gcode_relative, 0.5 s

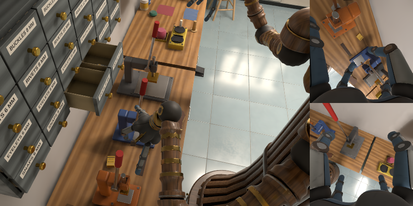R 520 -674 1400, 61 22 -76, -20 -89 -42, 195, tips 0 -110 179, 109 0 179, 0 109 179, -109 0 179. L 647 128 1202, 45 -6 -89, 86 31 41, 62, tips 0 40 179, 145 0 159, 0 -41 179, -144 0 160. Camera 497 680 2165, 9 -62 -78, -98 -21 5

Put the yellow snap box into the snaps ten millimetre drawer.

T1 G91 G1 X0.5 Y-0.1 Z-0.2
T2 G91 G1 X77.4 Y-41.2 Z-78.9 A-2.1 B8.7 C12.0 S61.7
